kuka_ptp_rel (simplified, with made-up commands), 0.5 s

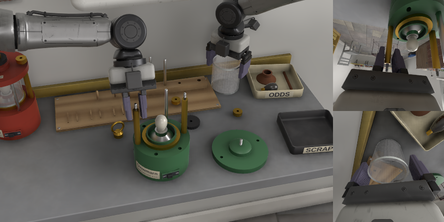R joints 35 35 -82 75 50 -57 -82, 419 -243 66, 0 0 -100, -76 -65 0, 94. L joints 30 26 -91 105 61 -84 -99, 164 56 160, -52 1 -86, -1 -100 0, 21. Torso joints 644. Base. Camera -558 140 786, 74 -16 -65, -21 -98 0

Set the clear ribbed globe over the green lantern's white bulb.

R: PTP_REL {A1 -0.07, A2 -0.20, A3 -0.01, A4 -0.34, A5 0.06, A6 0.18, A7 -0.15}
R: GRIP(77.0)
